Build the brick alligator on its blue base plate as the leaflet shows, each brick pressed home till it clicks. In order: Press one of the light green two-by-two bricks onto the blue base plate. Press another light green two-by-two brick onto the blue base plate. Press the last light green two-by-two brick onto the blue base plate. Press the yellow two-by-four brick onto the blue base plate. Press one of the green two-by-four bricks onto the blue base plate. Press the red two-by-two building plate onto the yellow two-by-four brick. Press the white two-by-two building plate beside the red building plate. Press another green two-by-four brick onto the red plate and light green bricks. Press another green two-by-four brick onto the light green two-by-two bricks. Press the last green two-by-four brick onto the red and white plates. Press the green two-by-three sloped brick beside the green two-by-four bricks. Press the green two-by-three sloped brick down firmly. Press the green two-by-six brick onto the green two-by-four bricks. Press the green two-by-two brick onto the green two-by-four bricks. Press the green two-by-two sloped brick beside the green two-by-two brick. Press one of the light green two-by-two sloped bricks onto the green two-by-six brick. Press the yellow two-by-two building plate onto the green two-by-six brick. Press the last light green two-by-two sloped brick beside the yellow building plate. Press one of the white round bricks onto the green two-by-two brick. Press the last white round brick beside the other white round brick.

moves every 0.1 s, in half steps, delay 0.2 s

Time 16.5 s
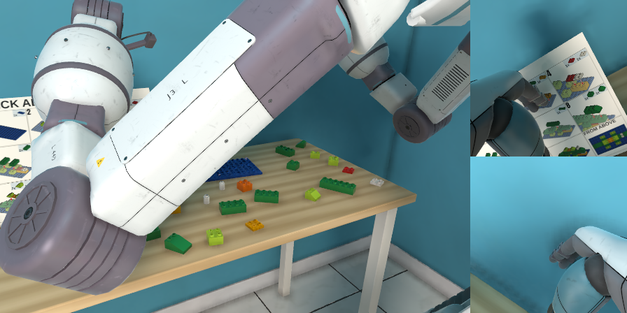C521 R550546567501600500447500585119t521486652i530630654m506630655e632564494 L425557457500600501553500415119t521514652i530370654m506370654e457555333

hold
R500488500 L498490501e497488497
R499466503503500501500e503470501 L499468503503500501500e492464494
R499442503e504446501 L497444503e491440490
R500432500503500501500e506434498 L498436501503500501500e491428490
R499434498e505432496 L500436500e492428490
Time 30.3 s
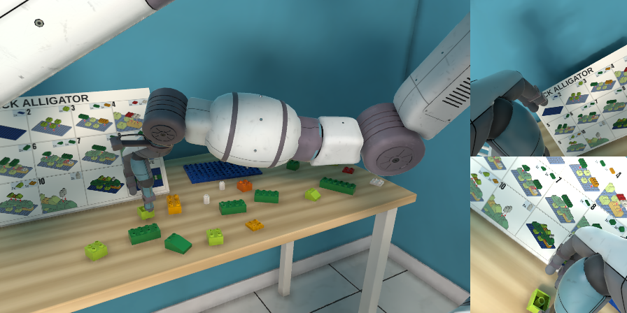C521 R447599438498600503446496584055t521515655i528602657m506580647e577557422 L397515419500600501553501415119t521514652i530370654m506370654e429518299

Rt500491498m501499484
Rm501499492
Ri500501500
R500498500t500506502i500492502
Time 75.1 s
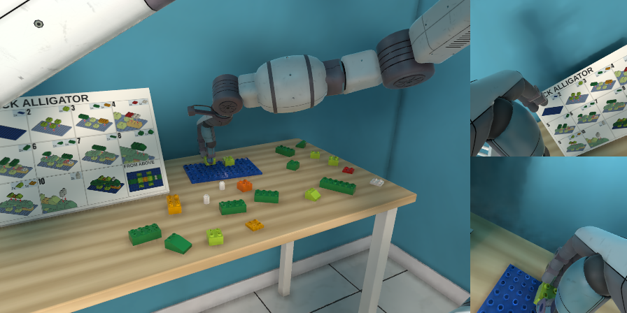C521 R480603514499600504467496594025t521536653i530581655m506582654e602523471 L397515419500600501553501415119t521514652i530370654m506370654e429518299

hold
R501504496501500504500
R500508494504500507500
R503510495
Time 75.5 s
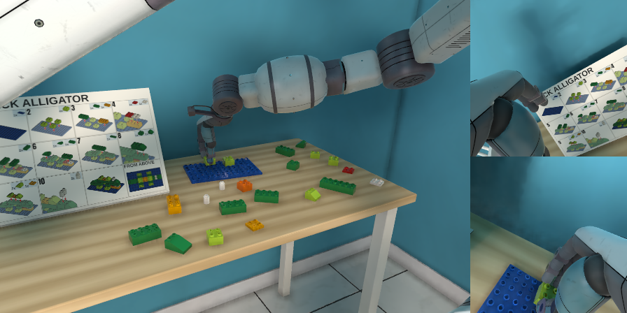C521 R480603514499600504467496594025t521536653i530581655m506582654e602523471 L397515419500600501553501415119t521514652i530370654m506370654e429518299

R503504501
R499502504501500502500
R499504504
R501504502
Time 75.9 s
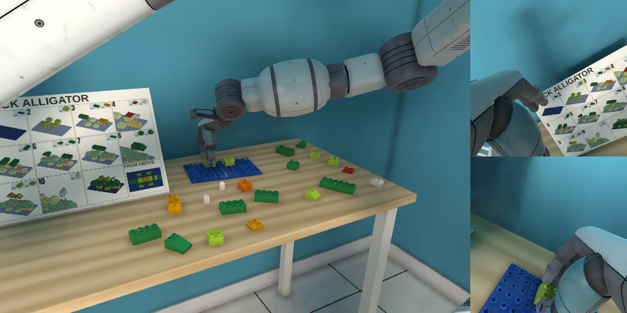C521 R481604513495600506467493594025t521536653i530581655m506582654e604525470 L397515419500600501553501415119t521514652i530370654m506370654e429518299

R503502501
hold
R500506500
R500510500t502528491i500479493
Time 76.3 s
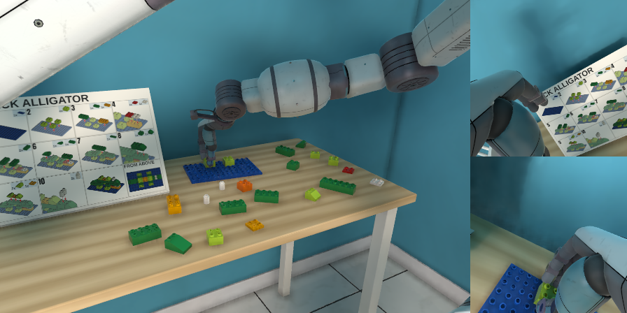C521 R481605513495600506468493594025t522536653i530581655m506582654e604525470 L397515419500600501553501415119t521514652i530370654m506370654e429518298

R500516500
R500524500
R500530500
R500528500t503529490i499481494
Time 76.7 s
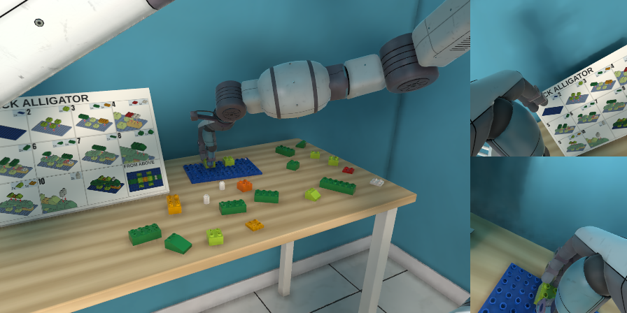C521 R481606513495600506468492594025t521536653i530581655m506582654e603525470 L397515419500600501553501415119t521514652i530370654m506370654e429518299

hold
hold
hold
R500512500t502522494i500485496m500493498
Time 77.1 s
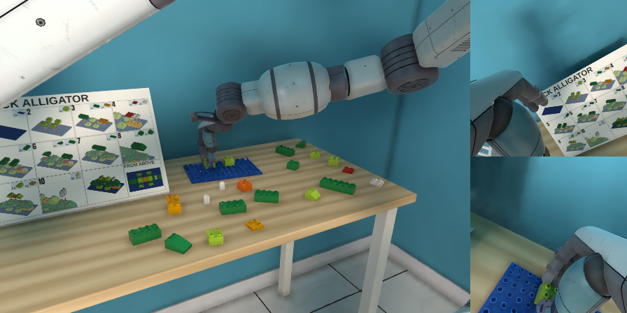C521 R480606513494600506468492594025t521536653i529581655m506582654e603526469 L397515418500600501553501415119t521514652i530370654m506370654e430518298

R500502500500500500500t501508499i500495499m500497500
R500500500t500499500i499500500m500499500
Ri500501500m500501500
R500500500t500500499
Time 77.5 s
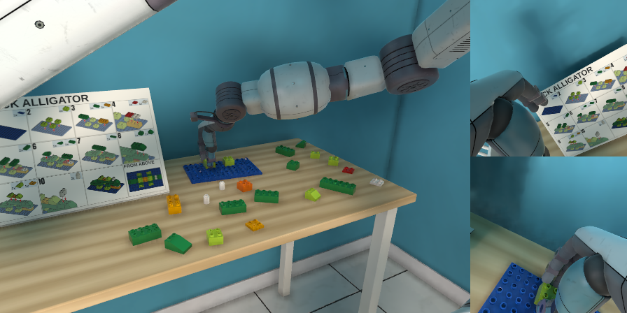C521 R480606513494600506468492594027t521535653i530582655m506582654e603526470 L397516419500600501553500415119t521514652i530370654m506370654e430518298

Rt500500499i500501500m500501500
R500496500t500498500i500503500m500503500
R500490500t500493500i500507499m500507499
R504472501t500491501i500509500m500508500e508484512
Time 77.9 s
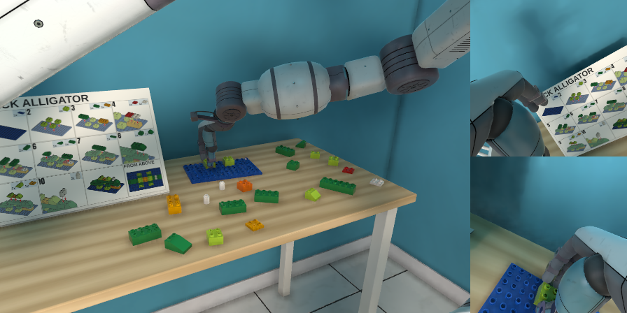C521 R480606513494600506468492594031t521533652i529583655m506584654e604526470 L397515419500600501553501415119t521514652i530370654m506370654e429518299

R515458501500504500500i500506500e518478517
R549458507500510500500
R583474511497514499500t501499500
R610488515497516497500e588494511
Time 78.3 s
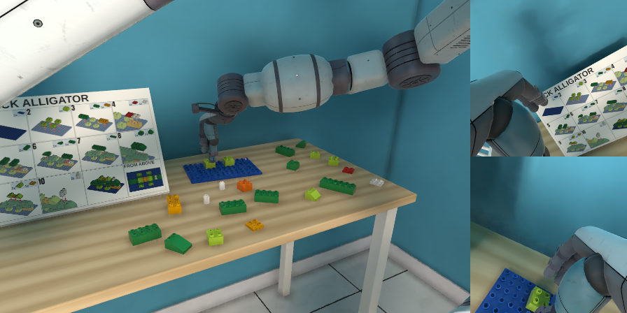C521 R482599514494600507469492595047t521524653i529592655m506592654e606523472 L397515419500600501553501415119t521514652i530370654m506370654e429518299

R612490516497518499500e589490509
R612494516497520499500e588490505
R612498514497520499500e586490499
R612500516499518496500e585488497
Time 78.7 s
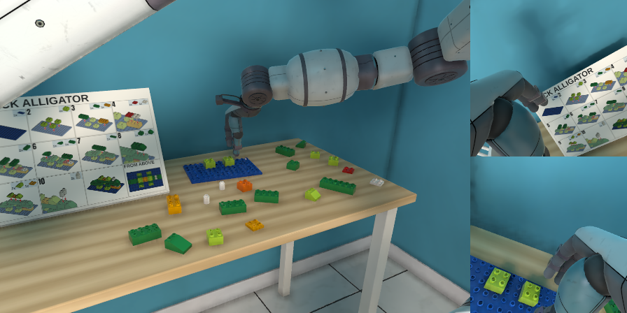C521 R504595517495600507481493598048t522524653i529592655m506592654e622521474 L397515419500600501553501415119t521514652i530370654m506370654e429518299

R613498518499518496500e584486494
R614500515497518497500e584484492
R614500515497518499500e581482490
R612504516497520499500e578480489
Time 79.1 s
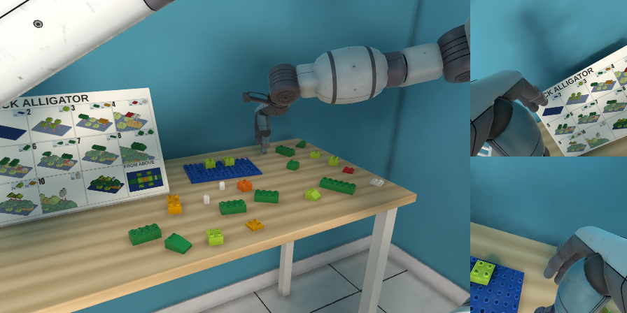C521 R527595520497600506494493600048t522524653i529592655m506592654e640519473 L397515419500600501553501415119t521514652i530370654m506370654e429518298

R611504516497520499500e576478488
R611504516499518496500e575476486
R612504516499518496500e574474482
R612506516497518499500e572472481
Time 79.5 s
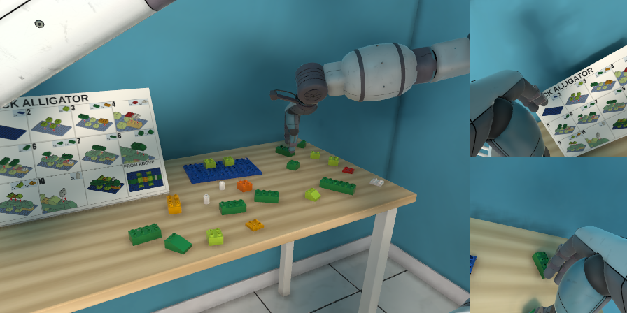C521 R550595523498600505507495600048t522524653i529592655m506592654e657515471 L397515419500600501553501415119t521514652i530370654m506370654e429518299

R611506516497518499500e568470482
R601512513497516499500e558474483
R583514511499514498500e546480485
R556518509499510498500
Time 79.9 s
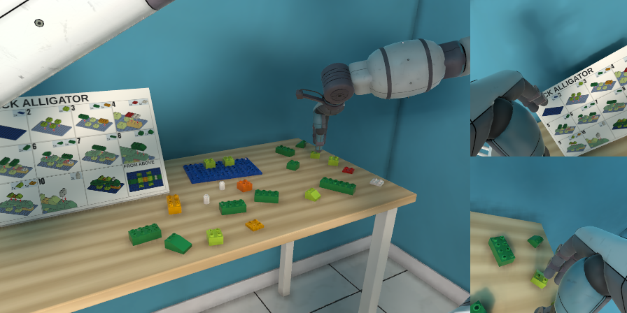C521 R573596527500600504520496598048t522524653i529592655m506592654e672509467 L397515419500600501553501415119t521514652i530370654m506370654e429518298

R529522505499506498500
R511520501
R503508501
R500502500500500500500
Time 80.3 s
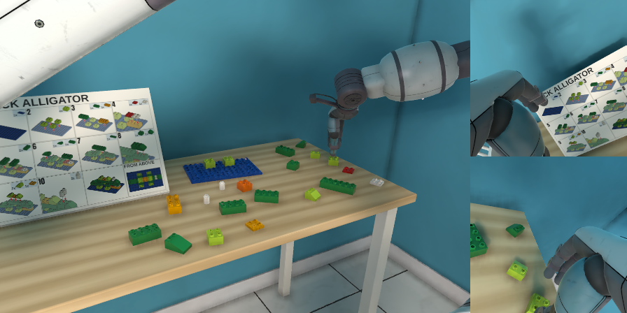C521 R583600528501600504526496597048t522524653i529592655m506592654e679507465 L397515419500600501553501415119t521514652i530370654m506370654e429518299

hold
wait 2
R498504492
R496510487
R496520489
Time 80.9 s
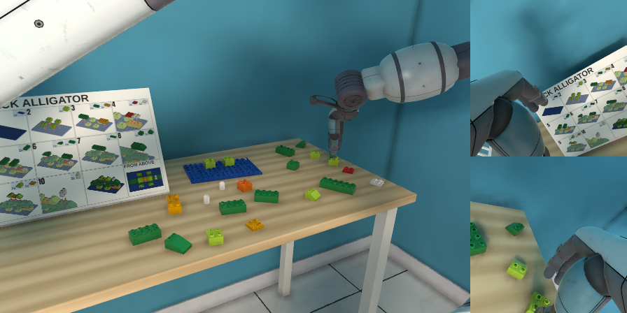C521 R584600528501600504526496596048t522524653i529592655m506592654e679507465 L397515419500600501553501415119t521514652i530370654m506370654e429518299

R499526496
R502526499
R502522499
R500516500
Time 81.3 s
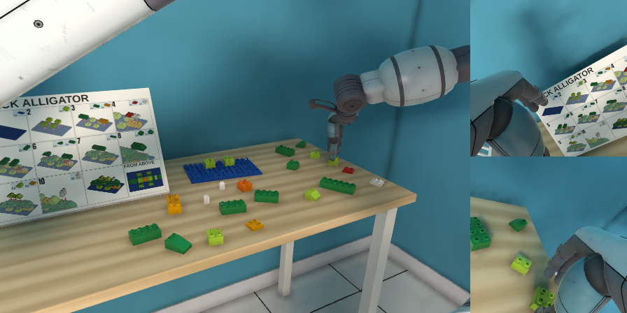C521 R583603526501600504526496597048t522524653i529592655m506592654e678509464 L397515419500600501553501415119t521514652i530370654m506370654e429518299

R498510501
hold
R500500500
hold
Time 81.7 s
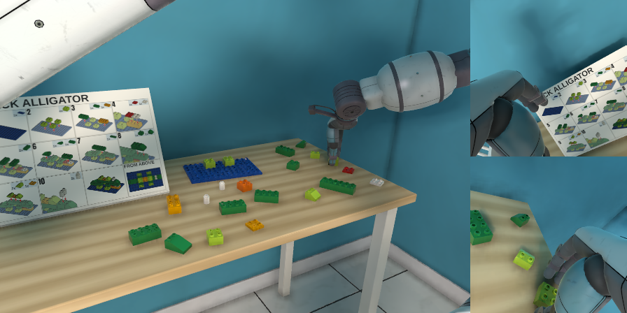C521 R583607526501600504526496597048t522524653i529592655m506592654e677511464 L397515419500600501553501415119t521514652i530370654m506370654e429518299

hold
Rt500502500i500498500m500498500
Rt500505500i500495500m500495500
Rt500509500i500491500m500492500
Rt500510500i500490500m500490500
Rt500511500i500489500m500489500
Rt500501500i500494500m500495500
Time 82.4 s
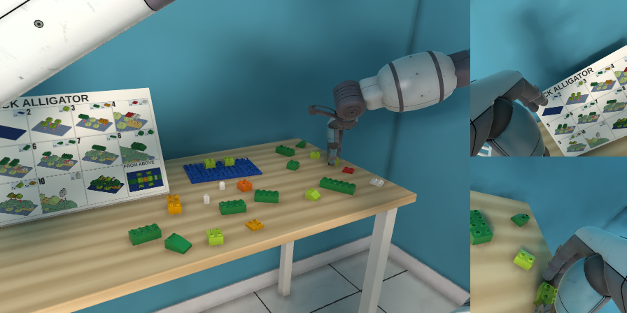C521 R583607526501600504526496597038t522529653i529587655m506587654e677511464 L397515419500600501553501415119t521514652i530370654m506370654e429518299

Rt500505498i500496498m500500499
Rt501517494i500490496m500497497
Rt503529491i500485495m500493497
Rt503529491i500482494m500491497
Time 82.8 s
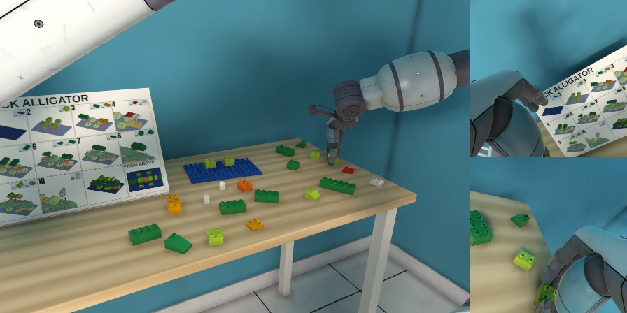C521 R583607526501600504526496597029t522532654i529580655m506581655e677511464 L397515419500600501553501415119t521514652i530370654m506370654e429518299

R500496500t503529491i500481494m501490497
R496474499500498500500i500480494
R484454497500496500500
R449454485500488500500e484490516
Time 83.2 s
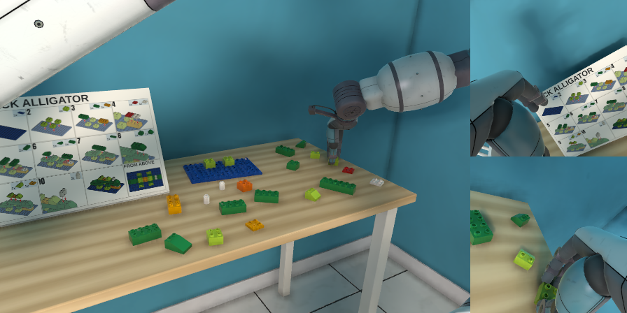C521 R583607526501600504526496597026t522535653i530581654m505582654e677511464 L397515419500600501553501415119t521514652i530370654m506370654e429518299

R414472474500482500500e460508519
R389484469500478500500e442522521
R383490469500476500500e432528518
R383494469500476500500e430528517
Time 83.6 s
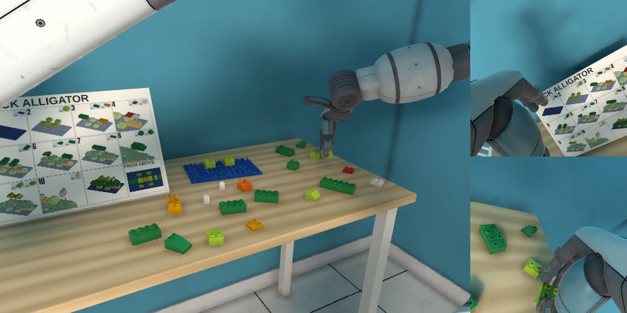C521 R574599523501600504519496598026t521535653i531580655m506582654e674510466 L397515419500600501553501415119t521514652i530370654m506370654e429518299

R384496468500476500500e427528515
R386498468500476500500e425526516
R384498468500476500500e423524515
R384500468500476500500e422522511
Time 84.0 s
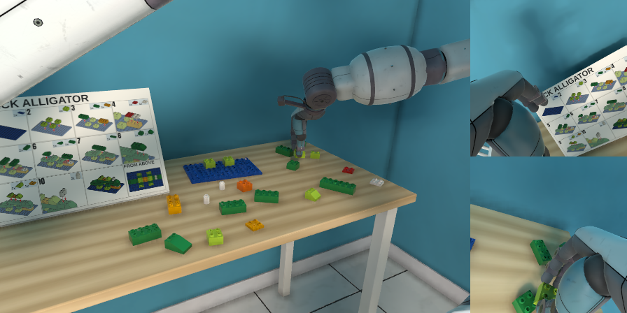C521 R550598517500600504502496600026t521535653i531580655m506582654e660515470 L397515419500600501553501415119t521514652i530370654m506370654e429518299

R384502468501476502500e418520508
R384502468501476502500e418518506
R389506469500478500500e415516505
R398510470500480500500t504529490e421516503
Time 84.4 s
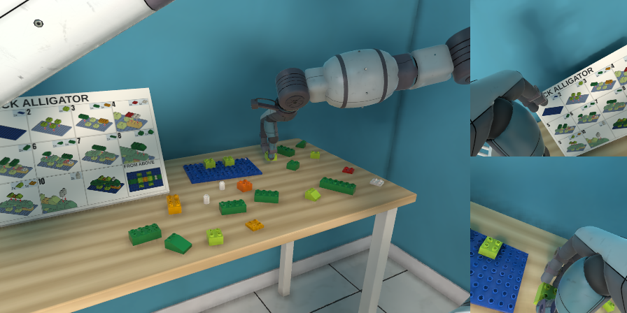C521 R526598510500600504485496599026t521535653i531580655m506582654e643520472 L397515419500600501553501415119t521514652i530370654m506370654e429518299

R412512474501482502500e432514499
R442520483501488502500
R470526493499492503500
R491522499
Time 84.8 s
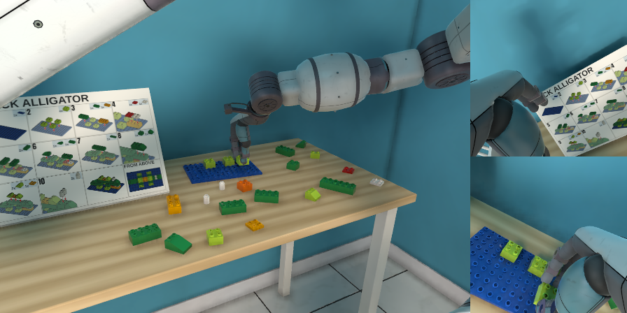C521 R505600504500600504470496595026t522535653i531580655m506582654e626523473 L397515419500600501553500415119t521514652i530370654m506370654e429518299

hold
R500500500
hold
hold
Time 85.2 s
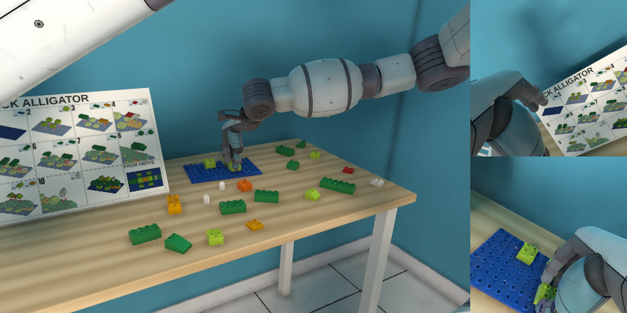C521 R500603503499600503467497594026t522535653i531580655m506582654e623525472 L397515419500600501553501415119t521514652i530370654m506370654e429518299

hold
R502504499504502501500t505528491i498480493m500489496
R503508497507506502500
R503510497
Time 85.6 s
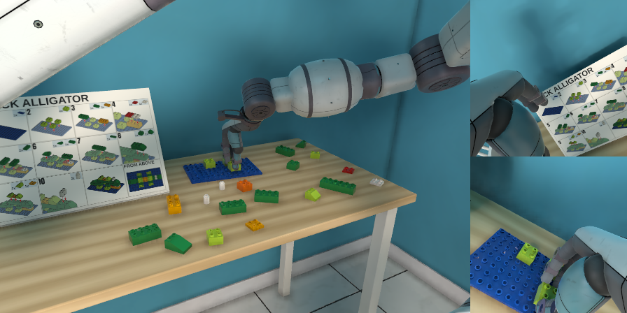C521 R500603503499600503467496594026t522535653i531580655m506582654e623525472 L397515419500600501553501415119t521514652i530370654m506370654e429518299

R501504502
R499502504
R499504503
R501504502
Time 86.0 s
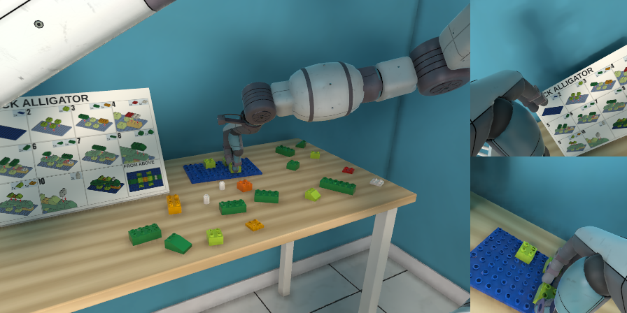C521 R501605503498600507470493595025t524535653i529580655m506580654e623526471 L397515419500600501553501415119t521514652i530370654m506370654e429518299

R503504501t502529490m500492496
hold
R502508499
R500512500
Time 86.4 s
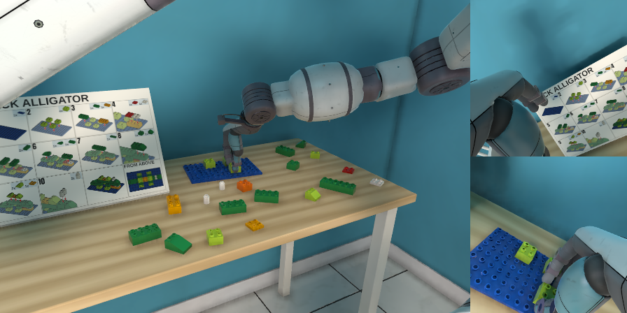C521 R501605504498600506470493595025t524535653i529581655m506580654e623526470 L397515419500600501553501415119t521514652i530370654m506370654e429518299

R500518500
R501528502
R503534501
R503530501t503529490
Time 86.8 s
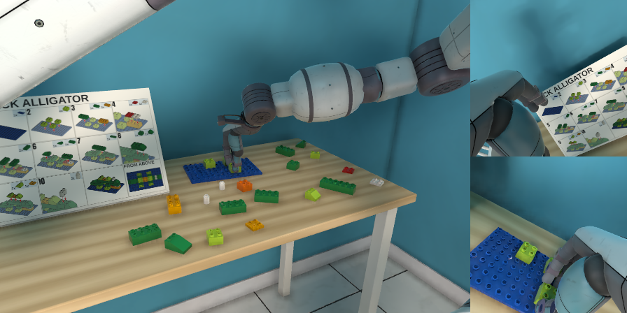C521 R501605504497600507470493595026t522535653i529580654m506581653e623527470 L397515419500600501553501415119t521514652i530370654m506370654e429518299

hold
hold
hold
R503514501t502522494i500485496m500493498e499498503
